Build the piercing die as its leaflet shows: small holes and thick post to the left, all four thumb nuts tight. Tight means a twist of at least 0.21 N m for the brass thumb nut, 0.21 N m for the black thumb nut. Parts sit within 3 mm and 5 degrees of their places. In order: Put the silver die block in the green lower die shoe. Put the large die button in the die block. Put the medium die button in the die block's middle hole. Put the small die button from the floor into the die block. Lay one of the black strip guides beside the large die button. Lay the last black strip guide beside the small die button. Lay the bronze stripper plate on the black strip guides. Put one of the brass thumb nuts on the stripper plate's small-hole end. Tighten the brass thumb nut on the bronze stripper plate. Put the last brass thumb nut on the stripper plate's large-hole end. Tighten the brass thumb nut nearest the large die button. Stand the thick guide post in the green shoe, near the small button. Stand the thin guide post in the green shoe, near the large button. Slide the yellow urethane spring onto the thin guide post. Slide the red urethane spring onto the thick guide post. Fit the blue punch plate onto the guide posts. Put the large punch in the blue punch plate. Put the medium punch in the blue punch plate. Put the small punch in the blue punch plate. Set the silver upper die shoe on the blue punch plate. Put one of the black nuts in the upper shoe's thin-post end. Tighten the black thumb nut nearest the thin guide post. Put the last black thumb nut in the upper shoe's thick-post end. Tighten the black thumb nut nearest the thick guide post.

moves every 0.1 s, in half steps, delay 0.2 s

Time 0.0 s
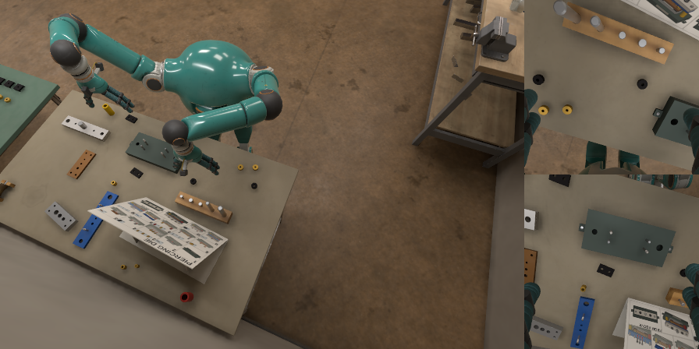C567 R362701404500600500599500489126t500425646i512574647m488574647e331669466 L442723350500600501400500509126t500575645i512426647m488426647e506679384

hold
R501494502e506488508 L500492500
R500478504498500501500e520464521 L499474503498500501500e501500493
R501458506e530440532 L500456504e500494491
R503446505497500499500e537428533 L502444504497500499500e495480498
R502444504497500499500e538426530 L500440504497500499500e492470506
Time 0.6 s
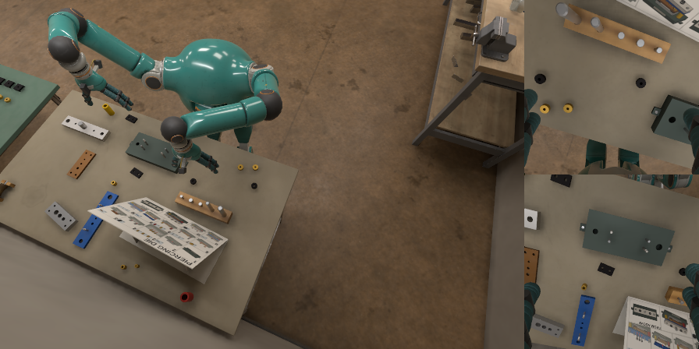C567 R362697405500600499599500489126t500425646i512574647m488574647e333666468 L442719351500600500400500509126t500575645i512426647m488426647e506678384

R499452503e526436520 L499450503e491470509
R498458501e513444511 L500458500e491468514
R499464498e505450506 L499464498e490468516
R500468496e505452502 L499470498e487472518
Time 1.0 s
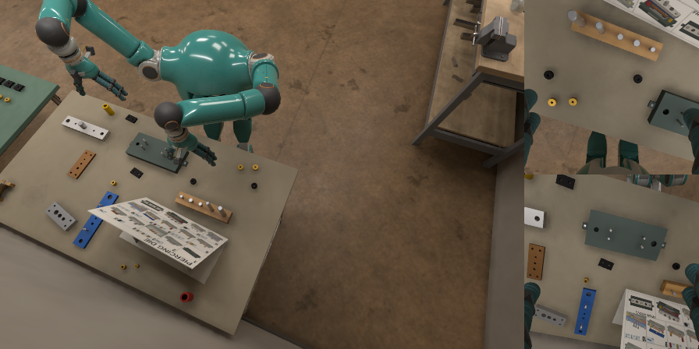C567 R363686406500600498599500489126t500425646i512574647m488574647e340650474 L442707352500600498400500509126t500575645i512426647m488426647e505672385

R500482491502500499500e505454497 L499488494503500501500e485484519
R499500489504500500500e503474489 L500510491504500500500e488502506
R500508491 L499514494e495510498
L500514496
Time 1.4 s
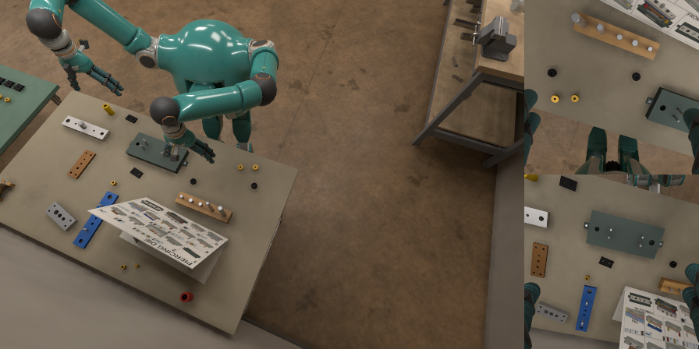C567 R363679405500600499599500489126t500425646i512574647m488574647e342640474 L442700351500600499400500509126t500575645i512426647m488426647e502666389

hold
R500494504
E502501
E519510
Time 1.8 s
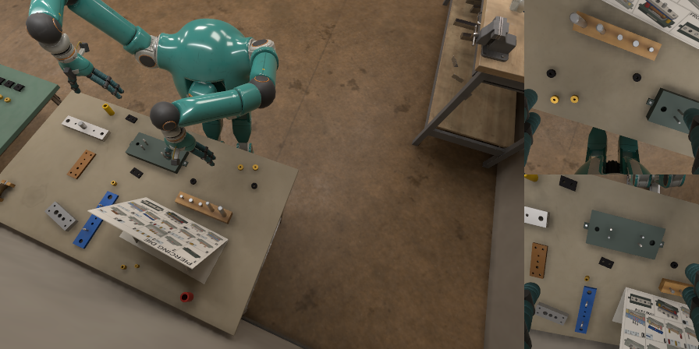C567 R363680403500600500599500489126t500425646i512574647m488574647e342639473 L442703350501600501400501509126t500575645i512426647m488426647e501668388

E546524
E571537
E579541
E563534
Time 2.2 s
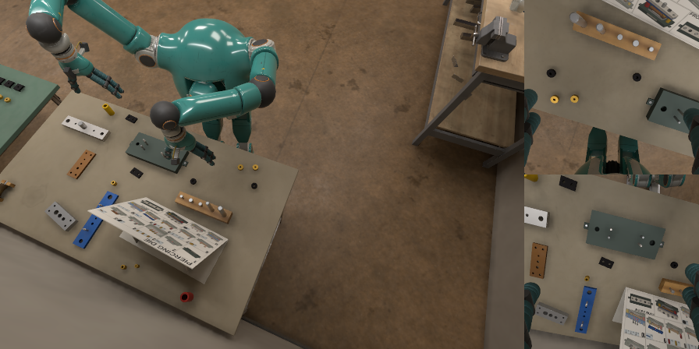C567 R363680404500600500599500489126t500425646i512574647m488574647e342639473 L442703350501600501400501509126t500575645i512426647m488426647e501668388

hold
hold
hold
hold
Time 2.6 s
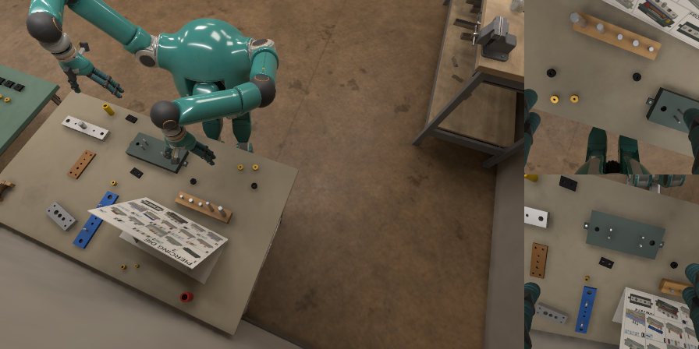C567 R363680404500600500599500489126t500425646i512574647m488574647e342639473 L442703350501600500400500509126t500575645i512426647m488426647e501668388

hold
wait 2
Rt500508500i500492500m500492500 L519504510t500492500i500509500m500509500e528492503
Rt500512500i500488500m500488500 L542510522t500488500i500512500m500512500e559486508
Rt500511500i500489500m500489500 L570514535t500489500i500511500m500511500e588492511
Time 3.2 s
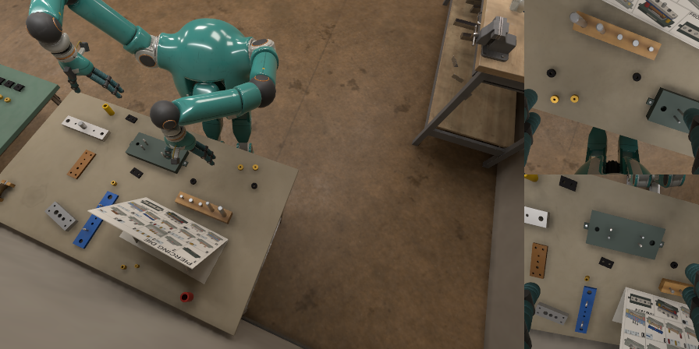C567 R363680404500600500599500489126t500425646i512574647m488574647e342639473 L442703350501600500400500509126t500575645i512426647m488426647e501668388

Rt500509499i500490499m500490499 L585518544t500491499i500511499m500511499
Rt500507500i500489500m500489500 L591524547t500493500i500511500m500511500
Rt500506500i500489500m500489500 L591524547t500494500i500511500m500511500
Rt500506500i500488500m500488500 L589522547t500494500i500512500m500512500
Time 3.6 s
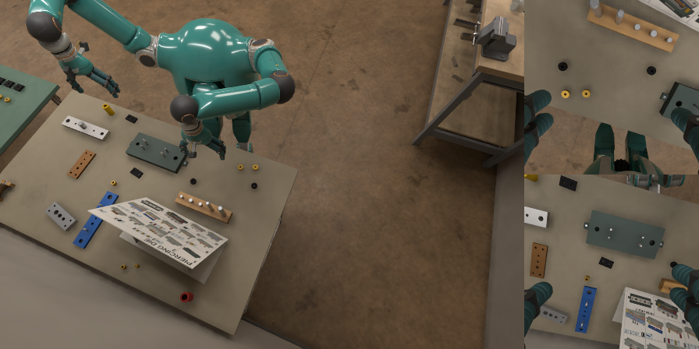C567 R363680404500600500599500489106t500438646i512561647m488561647e342639473 L455706357500600500400500509106t500563646i512440647m488440647e519666391

Rt500507500i500489500m500489500 L589522547t500493500i500512500m500512500
Rt500507500i500491500m500491500 L591524547t500492500i500511500m500511500
Rt500508500i500495500m500495500 L591524547t500492500i500505500m500505500e586510558
Rt500508500i500497500m500497500 L591526547t500491500i500504500m500504500e583510566
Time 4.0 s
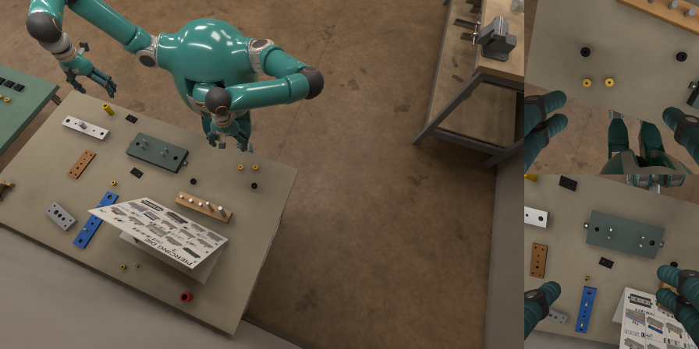C567 R362680404500600500599500489084t500446646i512547647m488547647e342639473 L475711368500600500400500509084t500555646i512454647m488454647e541670398

Rt500502500i500499500m500499500 L589526545t500491500e580514572
Rt500504500i500493500m500493500 L589524545t500501500i500503500m500503500
Rt500501500i500499500m500499500 L589528547502500500500t500490499i500511499m500511499
Rt500504500 L589532545t500498500i500502500m500501500
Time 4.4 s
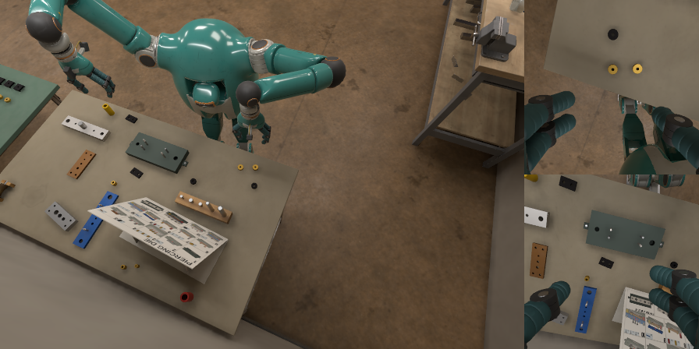C567 R363680404500600500599500489071t500454646i512542647m488542647e342639473 L495717378500600500400500509068t500545646i512460647m488460647e560673413

Rt500503500i500499500m500499500 L589532545t500487498i500508499m500508499
Ri500501500m500501500 L589532545500500500500t500501500i500495500m500495500
Ri500501500m500501500 L583534544t500501500
L566536534
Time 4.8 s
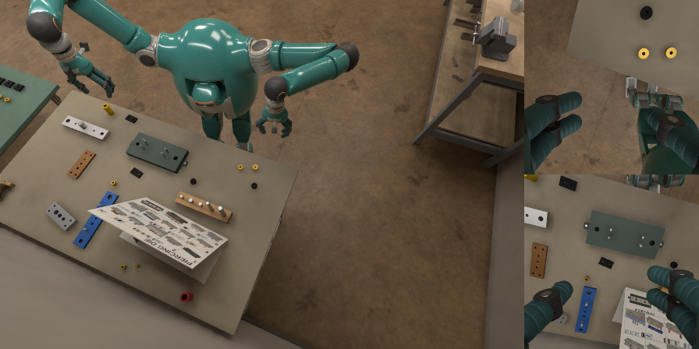C567 R363680404500600500599500489067t500456646i512540647m488540647e342639473 L515723389500600500400500509056t500539645i512465646m488465646e574676433

L544534522
L521522510
L506506503
hold
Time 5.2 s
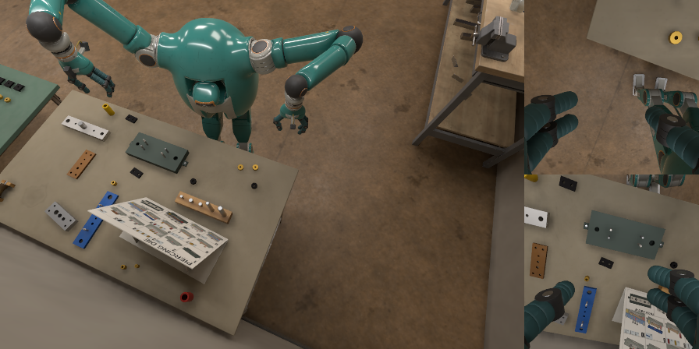C567 R363680404500600500599500489066t500457646i512540647m488540647e342639473 L529731396500600500400500509061t500540645i512462646m488461646e579677452

hold
hold
R500500500500500498500
R502502500499498494500
R504504498499496490500
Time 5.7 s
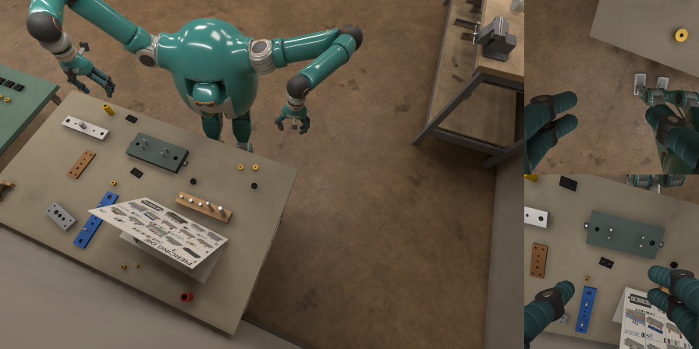C567 R363680404500600500599500489066t500457646i512541647m488541647e342639473 L530732397500600500400500509061t500540645i512461646m488461646e579677453

R504506496499494486500e490508503
R505506493498494480500e488508505
R509506493495492474500e482512506
R511504491493490469500e477516508
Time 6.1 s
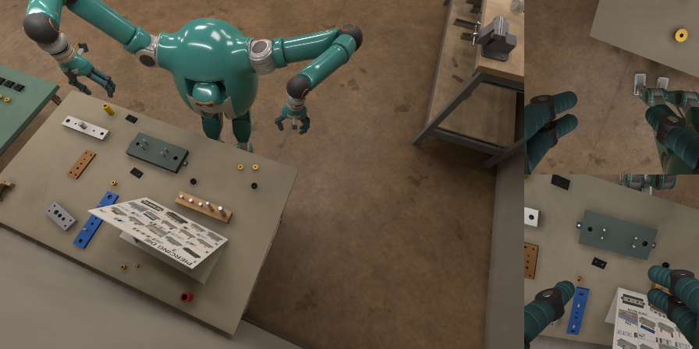C567 R363681404505600500599495491066t500457646i512541647m488541647e340640474 L530732397500600500400500509061t500540645i512461646m488461646e579677453

R511506489492490463500e473520507
R513502485488490459500e471522509
R512496481485490455500e469526509
R510492477481492452500e464530506
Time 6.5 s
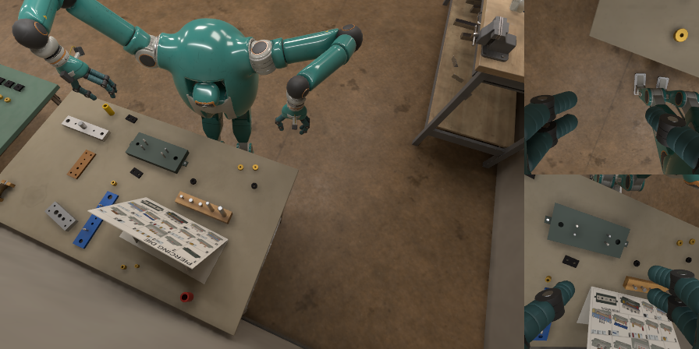C567 R366682401530595496595470499066t500457646i512541647m488541647e336643475 L530732397500600500400500509061t500540645i512461646m488461646e579677453

R507486471477494448500e461534508
R503482466474496444500e460536506
R492478459472502442500e460542504
R481474452470508441500e458548504
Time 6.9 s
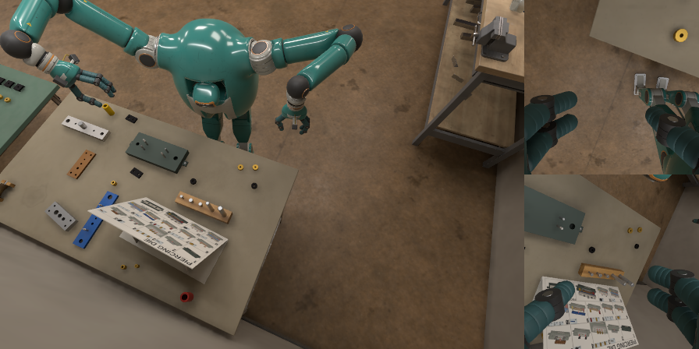C567 R370680396563577487578439512066t500457646i512541647m488541647e328650477 L530732397500600500400500509061t500540645i512461646m488461646e579677453

R468472445468514441500e458552502
R453474436466522441500e460554502
R437484428466530443500e462558498
R418496420469540447500e461564496
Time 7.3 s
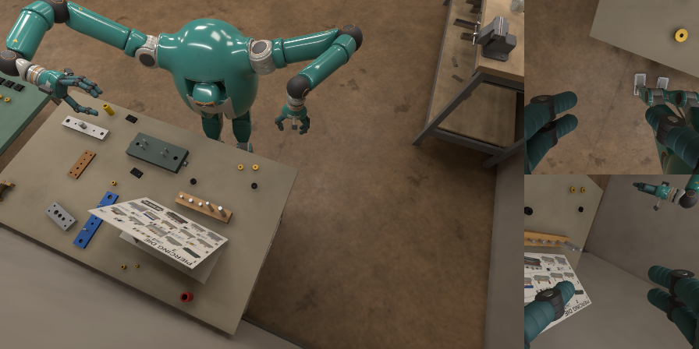C567 R367674385588538470546415526066t500457646i512541647m488541647e319659477 L530732397500600500400500509061t500540645i512461646m488461646e579677453

R401514411471550453500e463570494
R390538406476558464500
R388564407484562480500
R397580414494564499500
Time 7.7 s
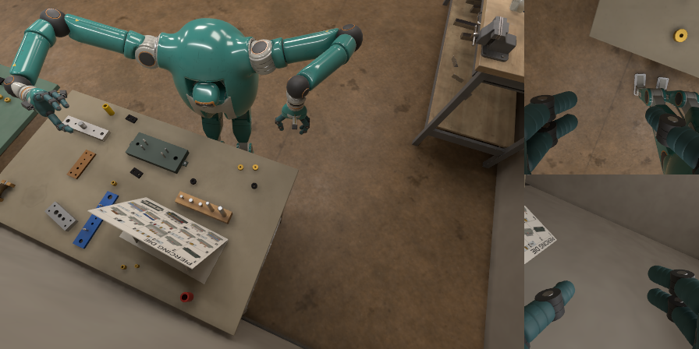C567 R352671370583497445521410538066t500457646i512541647m488541647e311673476 L530732397500600500400500509061t500540645i512461646m488461646e579677453

R410594425502562516500
R421598438509556531500e491532487
R431596451515550545500e495520488
R440590464520544556500e497516490
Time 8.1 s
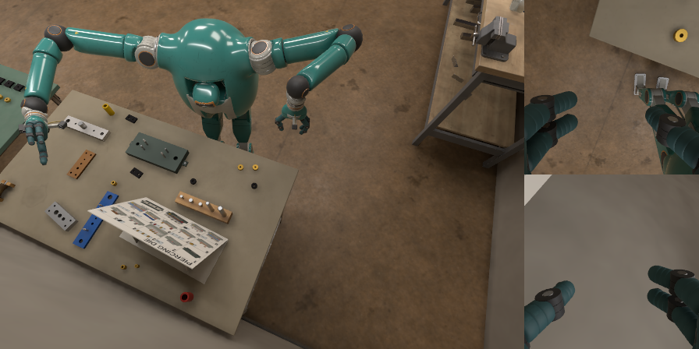C567 R326689347546485413534412533066t500457646i512541647m488541647e306686472 L530732397500600500400500509061t500540645i512461646m488461646e579677453

R443588476526538564500e497516492
R446582485531530567500e499514488
R447570497533524567500e497512492
R451574509539518566500e499510488
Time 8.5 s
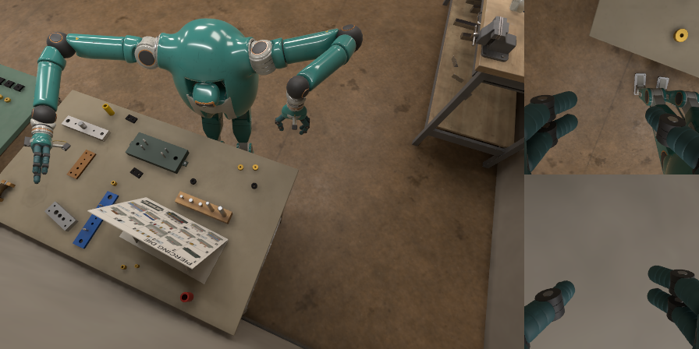C567 R312711339516511402572431504066t500457646i512541647m488541647e305691470 L530732397500600501400500509061t500540645i512461646m488461646e579678453

R451566517543514566500e499508488
R454578527549508563500e499514486
R455556533548504559500e499512492
R460564540554500553500e499518488
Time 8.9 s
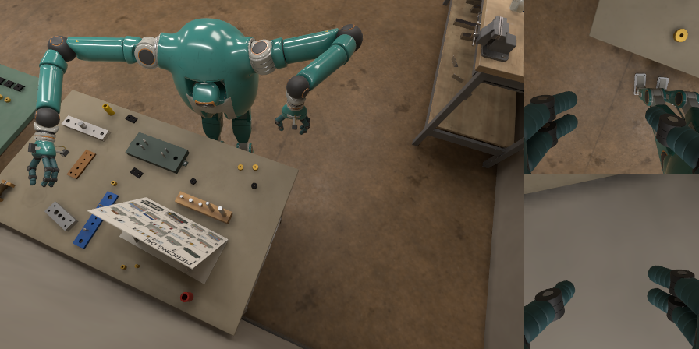C567 R300728340490539409595477479066t500457646i512541647m488541647e305694468 L530732397500600501400500509061t500540645i512461646m488461646e579678453

R462558544557496547500e500514482
R462548544556494541500e500516482
R464548546558494532500
R468544543556492520500
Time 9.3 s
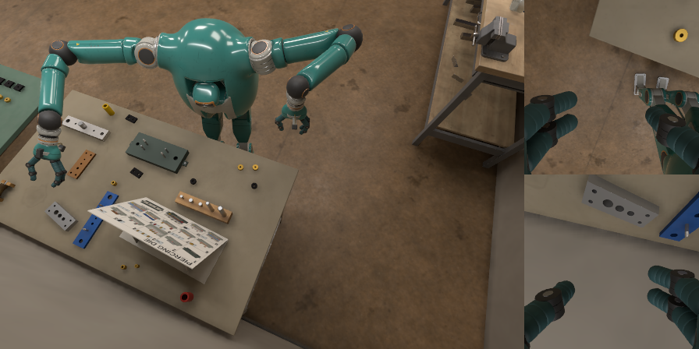C567 R290741349469563428595526481066t500457646i512541647m488541647e305696465 L530732397500600500400500509061t500540645i512461646m488461646e579677453

R474544539553492511500
R481544532550490501500
R490542523545490491500
R500538516539490484500
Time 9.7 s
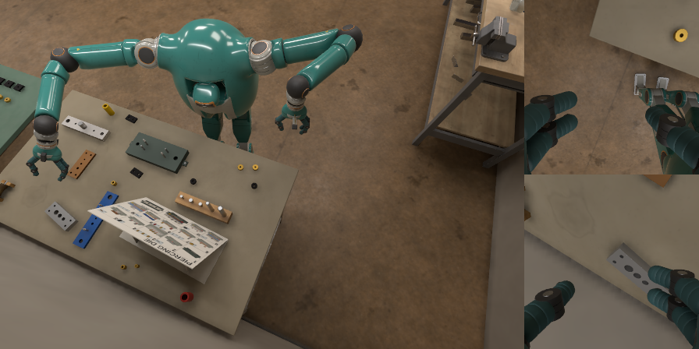C567 R283752359460581456589546503066t500457646i512541647m488541647e305700459 L530732397500600500400500509061t500540645i512461646m488461646e579678453

R509532509530490481500
R515526505524490481500
R518520500522490482500
R520516500518490482500
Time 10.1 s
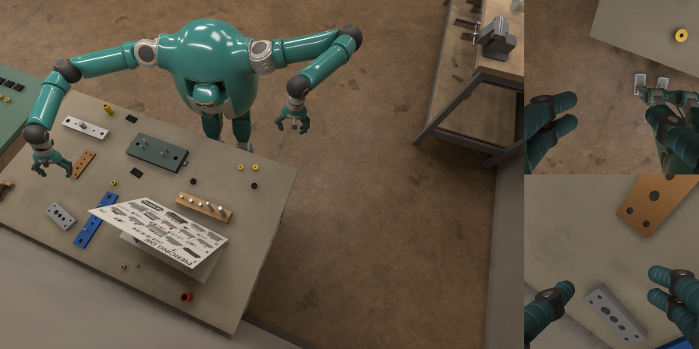C567 R283760363472594479592533522066t500457646i512541647m488541647e307706450 L530732397500600500400500509061t500540645i512461646m488461646e579678453

R522512498514490482500e513502469
R522508498512490483500e513498471
R520504498511490485500
R520506498509490487500
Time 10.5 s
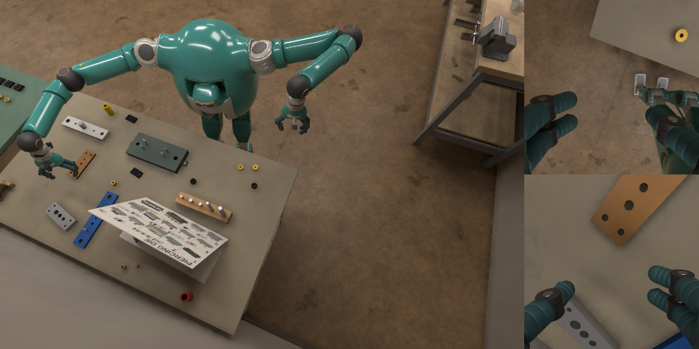C567 R288764364486599492593516533066t500457646i512541647m488541647e310708442 L530732397500600500400500509061t500540645i512461646m488461646e579678453

R516504498507492489500
R514502499505494491500
R510500499503496494500 L500500500
R506500499
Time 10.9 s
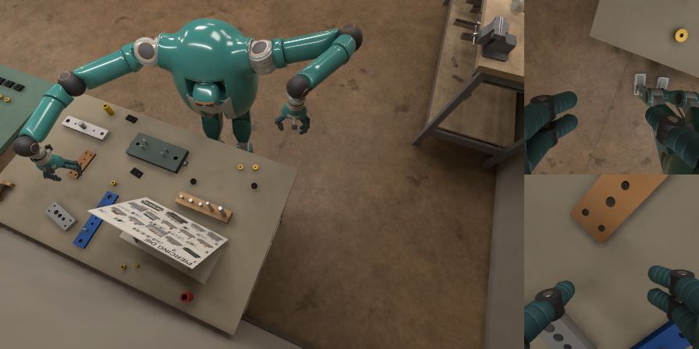C567 R292765363497600498591504541066t500457646i512541647m488541647e313709437 L530732397500600500400500509061t500540645i512461646m488461646e579677453

R502500500502498498500
R500500500
R500500500500500500500
R500500500
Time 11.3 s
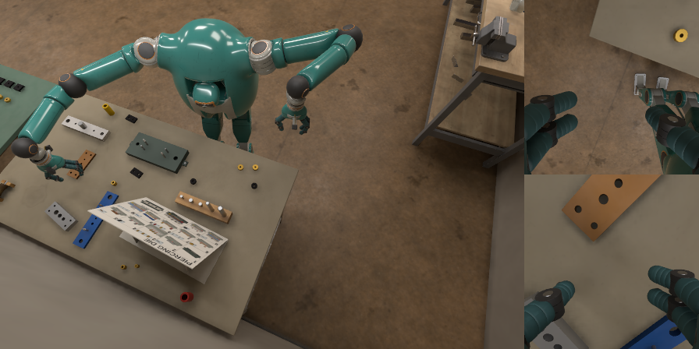C567 R294765363500600500590500543066t500457646i512541647m488541647e313710436 L530732397500600500400500509061t500540645i512461646m488461646e579677453

hold
B500499501
B499496503
B497493506
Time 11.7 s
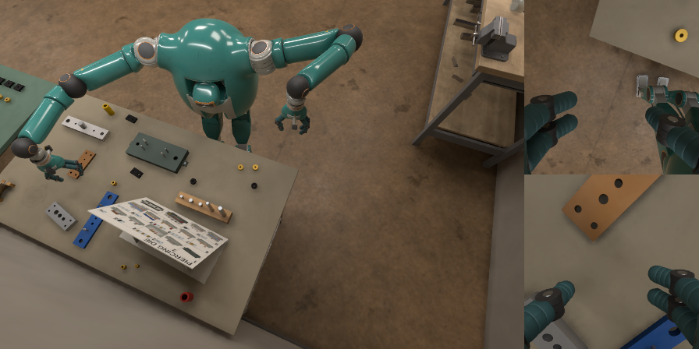C567 R294765363500600500590500543066t500457646i512541647m488541647e313710436 L530732397500600500400500509061t500540645i512461646m488461646e579677453

B495489510
B494485513
B493481516
B492477519
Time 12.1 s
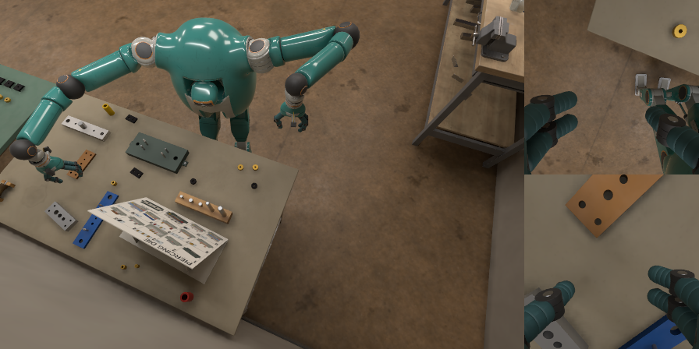C567 R293765362500600500589500545066t500457646i512541647m488541647e311710435 L529732401500600500400500507061t500540645i512461646m488461646e577677457

B491474522
B489472524
B488470526
B488467528
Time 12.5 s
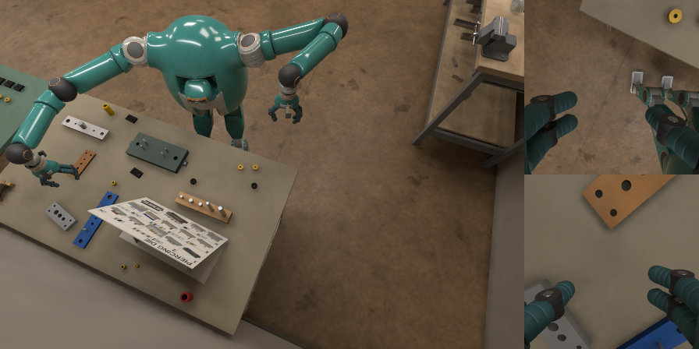C567 R290765357500600500586500550066t500457646i512541647m488541647e305710431 L523732410500600500400500501061t500540645i512461646m488461646e568677469

B488465530
B487464531
B487463532
B486462533
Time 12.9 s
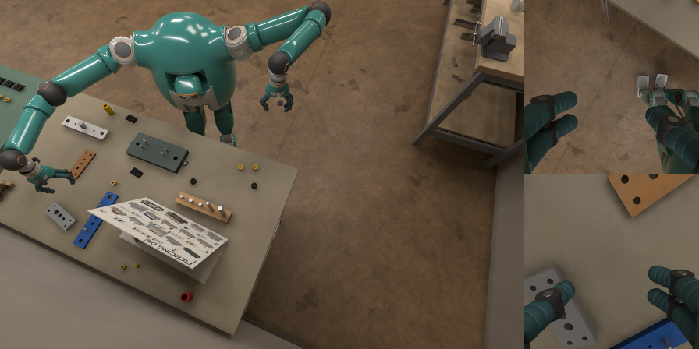C567 R287765351500600500582500558066t500457646i512541647m488541647e295710426 L514732424500600500400500492061t500540645i512461646m488461646e555677486

B486461533
B486462533
B487462532
B487464531
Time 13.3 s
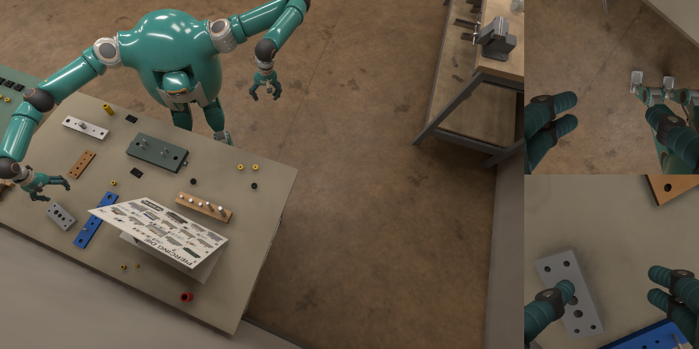C567 R284765343500600500575500566066t500457646i512541647m488541647e285710419 L503732439500600500402500482061t500540645i512461646m488461646e537677504

B487465530
B488467529
B489469527
B490471525
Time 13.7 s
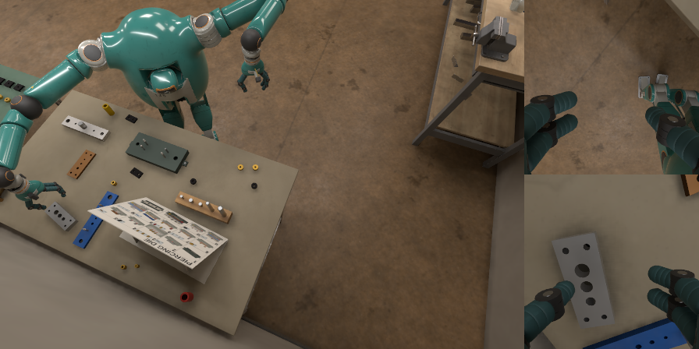C567 R282765335500600500569500573066t500457646i512541647m488541647e276710411 L491732452500600500404500473061t500540645i512461646m488461646e518677520

B490473522
B491477519
B492480517
B494484514
